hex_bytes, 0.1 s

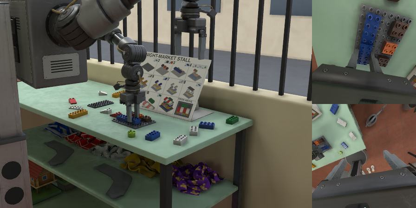R 114 197 1315, 0 100 0, 58 0 -81, 110. L -101 527 1617, 0 100 0, 71 0 71, 31. Base. Camera 560, 0 27 96, 100 0 0

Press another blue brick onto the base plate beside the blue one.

800800800800800800000800804816800800800FF8800800800
